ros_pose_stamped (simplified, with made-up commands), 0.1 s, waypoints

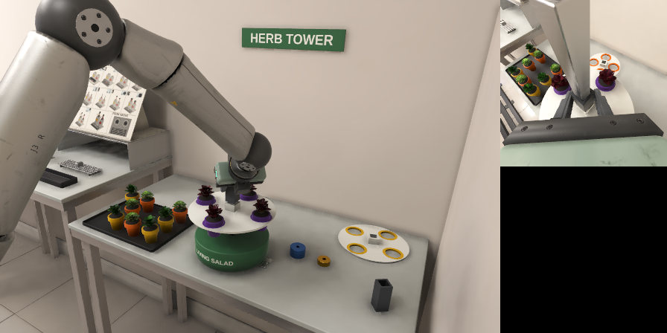R 640 -38 195, 53 53 -66, 71 -71 0, 38. Base. Camera -58 -470 560, 82 45 -35, 49 -87 2
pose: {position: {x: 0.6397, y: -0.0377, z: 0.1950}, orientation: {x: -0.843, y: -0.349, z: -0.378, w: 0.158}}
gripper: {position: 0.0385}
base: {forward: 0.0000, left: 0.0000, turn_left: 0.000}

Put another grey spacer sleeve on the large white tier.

pose: {position: {x: 0.6397, y: -0.0375, z: 0.1879}, orientation: {x: -0.843, y: -0.352, z: -0.375, w: 0.159}}
gripper: {position: 0.0000}
base: {forward: 0.0000, left: 0.0003, turn_left: 0.000}
